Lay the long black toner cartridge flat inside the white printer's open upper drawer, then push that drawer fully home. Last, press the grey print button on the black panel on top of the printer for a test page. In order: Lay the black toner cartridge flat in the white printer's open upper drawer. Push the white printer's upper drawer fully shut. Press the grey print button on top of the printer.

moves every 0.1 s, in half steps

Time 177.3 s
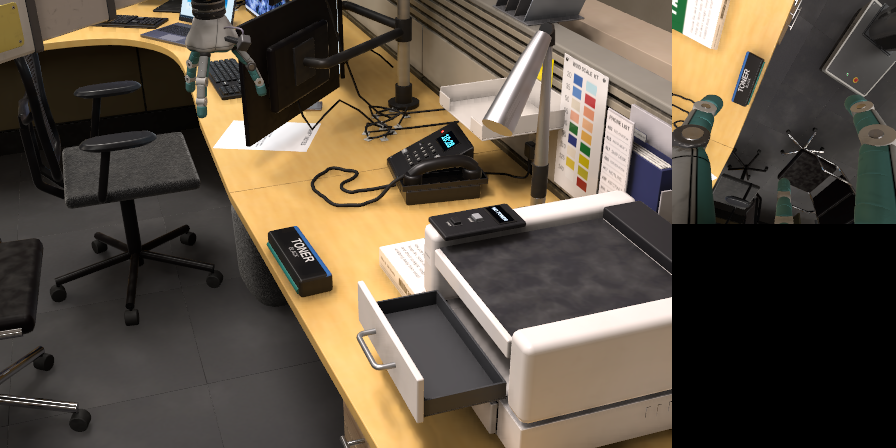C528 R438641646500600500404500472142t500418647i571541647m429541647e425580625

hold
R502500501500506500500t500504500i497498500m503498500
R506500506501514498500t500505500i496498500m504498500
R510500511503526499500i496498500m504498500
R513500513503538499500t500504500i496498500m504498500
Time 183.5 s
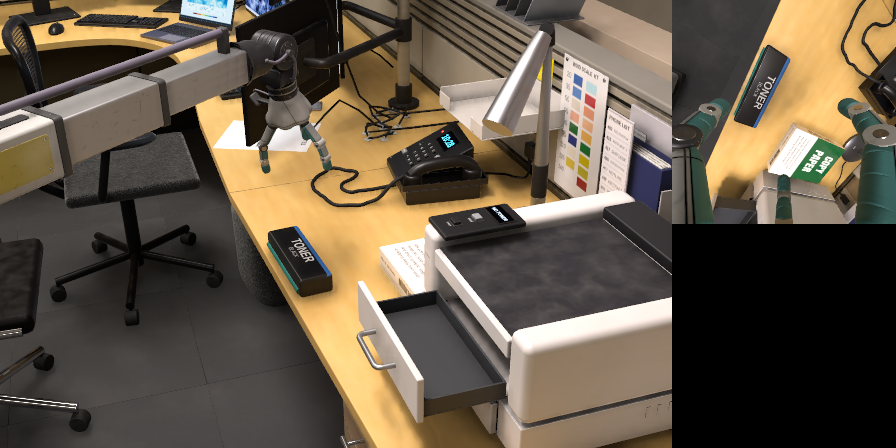C528 R473687677514597518593481532132t500426647i564537647m436537647e450627645

R500560500e502548501
R500560500e502548501
R500560500e502548501
R500560500e502548501
R500560500e500548500
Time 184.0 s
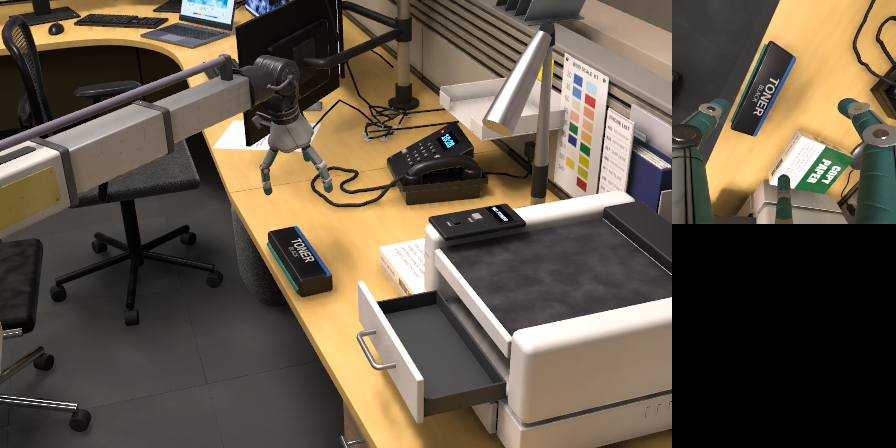C528 R473700677514597518593481532132t500426647i564537647m436537647e450639645

R500558500e500548500
R500560500e500548500
R500560500e502548501
R500560500e502548501
R500558500e500548500
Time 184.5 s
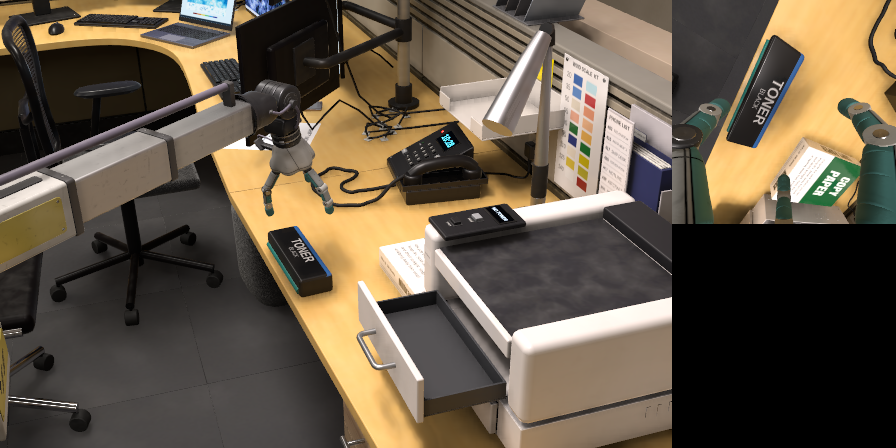C528 R473712677514597518593481532132t500426647i564537647m436537647e450652645

R500558500e500548500
R498560499e500548500
R498558499e500548500
R500558500e500548500
R500554500e500548500
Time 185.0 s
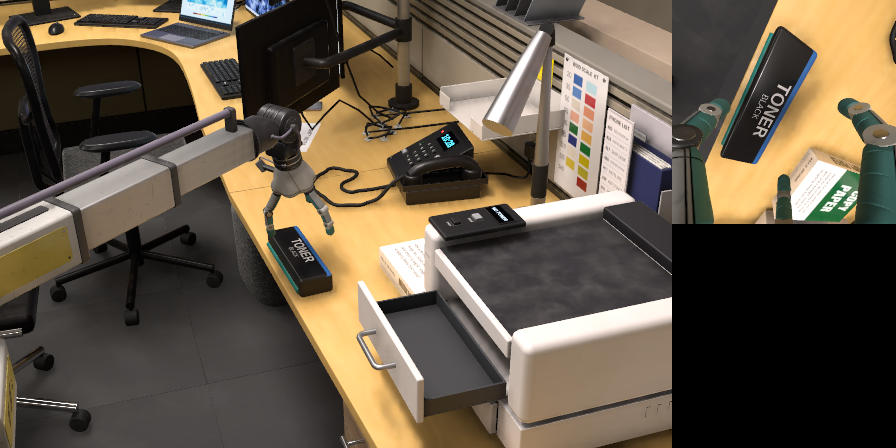C528 R473725677514597518593480532132t500426647i564537647m436537647e449664645

R500548500e499548497
R500538500e498538496
R500526500e500526500
R500514500e502514501
hold
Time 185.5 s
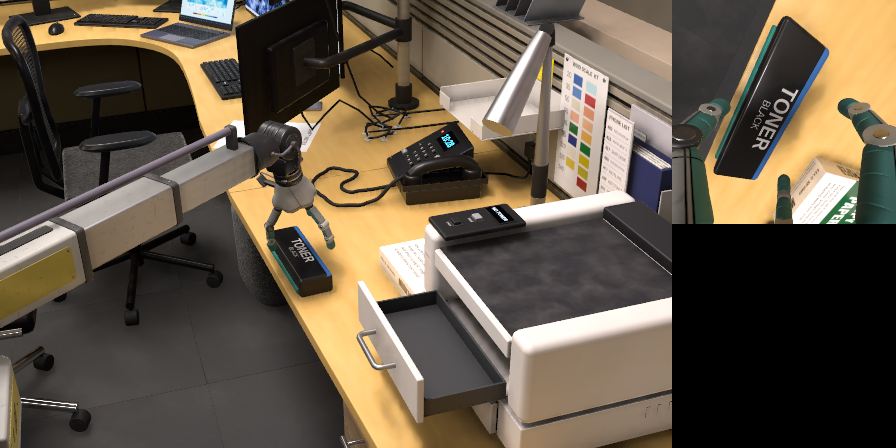C528 R473733677515597519593480532132t500426647i564537647m436537647e449673644

hold
hold
R500502500
R500514500e502514501
R500530500e502530501
R499546502e502542504
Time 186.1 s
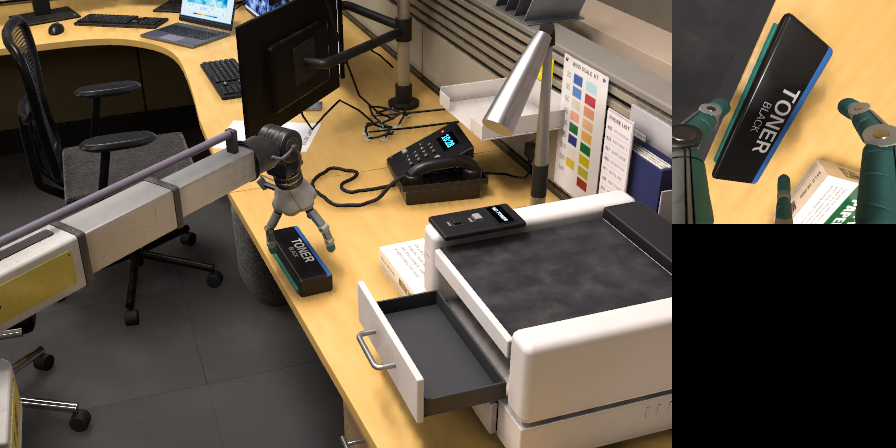C528 R473735677515597519593480532132t500426647i564537647m436537647e449676644

R499554502e502548504
R500554500e501548503
R500544500e501544498
R500526500e501526498
R500508500
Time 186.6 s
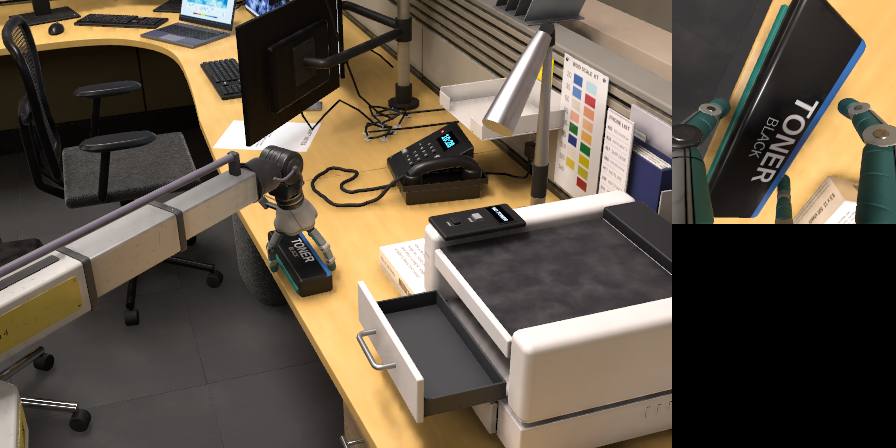C528 R473747677515597519593480532132t500426647i564537647m436537647e449687645

hold
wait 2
Rt500502500
Rt500505500i497498500m503498500
Rt500508500i494497500m506497500
Rt500510500i492495500m508495500
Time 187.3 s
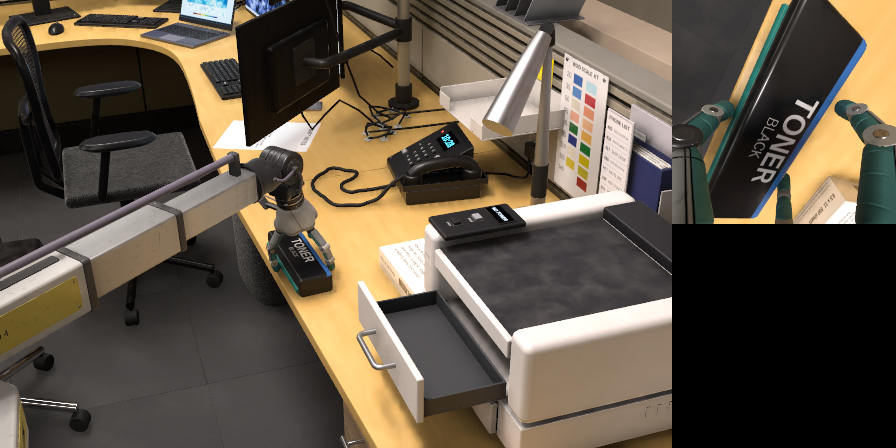C528 R473746677515597519593480532124t500431647i561535647m439535647e449687645

Rt500508500i491495500m509495500
Rt500506500i490495500m510495500
Rt500500501i490495500m510495500
Rt500492500i491494500m509494500
Ri491494500m510494500
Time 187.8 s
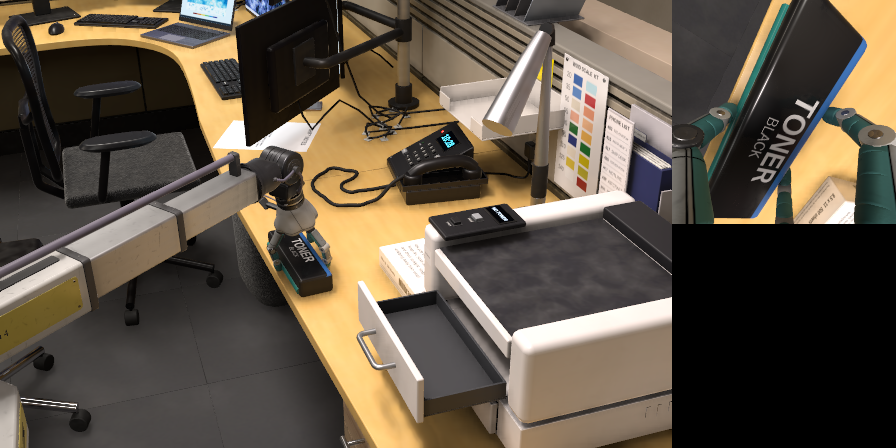C528 R473746677515597519593480532101t500433647i547528647m453528647e449687645

Ri491494500m510494500
Ri490494500m510494500
Ri490494500m509494500
Rt500518500i490494498m510493498
Rt500532498i478486492m523486492
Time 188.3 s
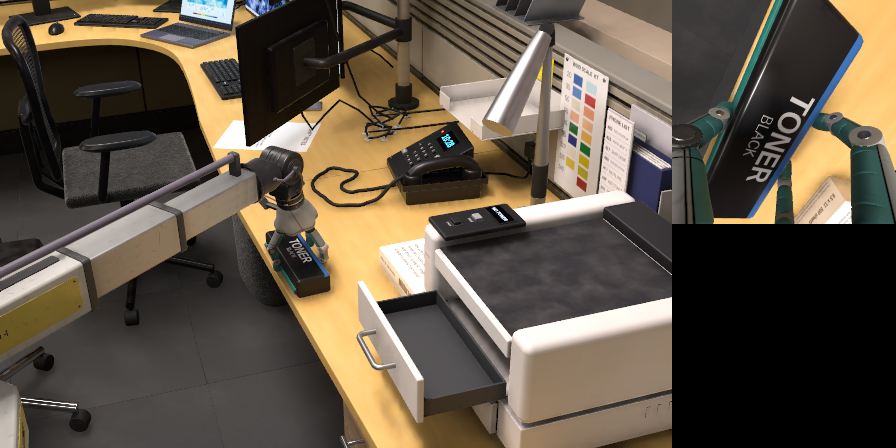C528 R473746677515597519593480532085t500432647i536522647m464522647e449687645

Rt500543495i467480485m533480485
Rt500540494m531478484
Rm524478487
Ri482479489m519479489
Ri483479490
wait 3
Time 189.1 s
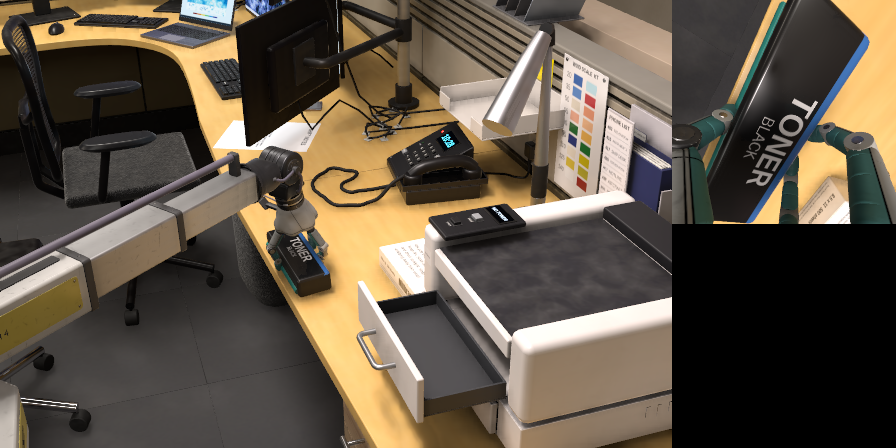C528 R473746677515597519593479532067t500437646i521523643m479523643e449687645

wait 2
R499498497
R499492497e501492498
R498480499e500480500
R498466499e502466501
R498450499e499458497
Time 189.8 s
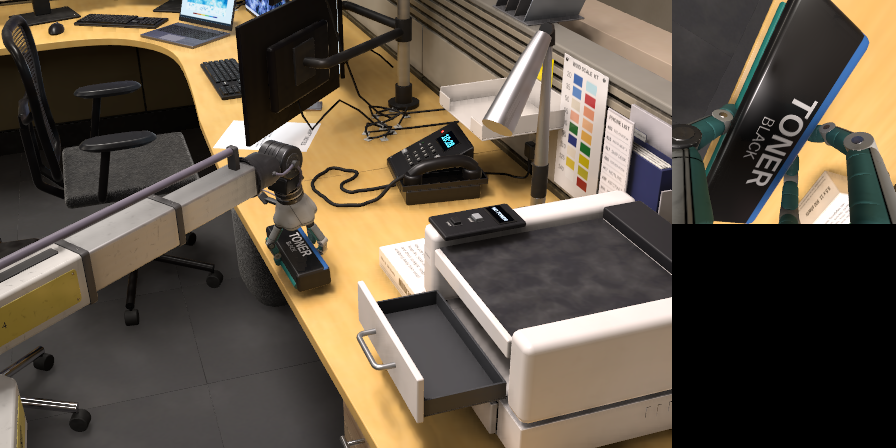C528 R473742677515597519593479532067t500437646i521523643m480523643e449683644

R499440497e499452495
R498434499499500502500e497452494
R498436499e498452496
R498434499e499452497
R499436497e501452498
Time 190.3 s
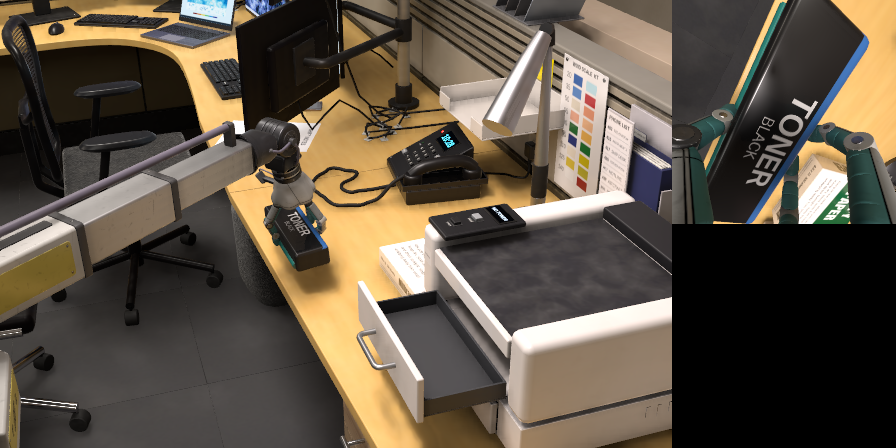C528 R473729677516596521592478531067t500437646i521523643m480523643e448671644

R499434497e499452497
R500436500e500452500
R500438500e502452501
R498436499e500452500
R498436499e499452497
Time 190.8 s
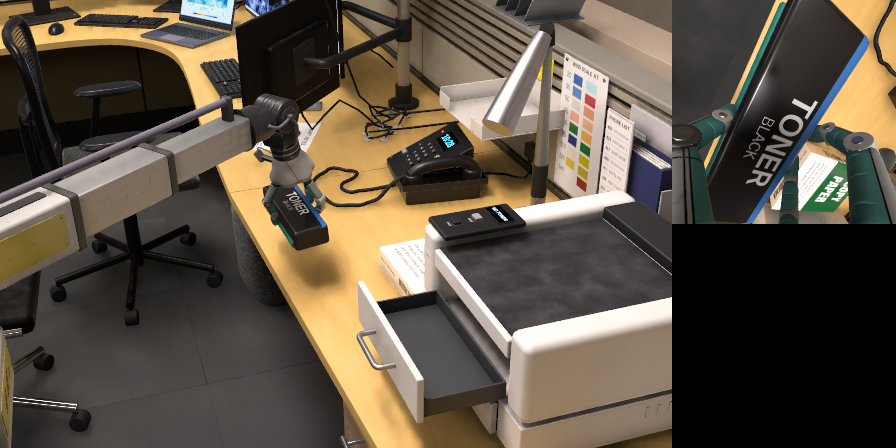C528 R473718677516597521592478531067t500437646i521523643m480523643e448658644

R498436499e498452499
R498436499e500452500
R499436497e499452497
R499438497e501452498
R500446500e503452502
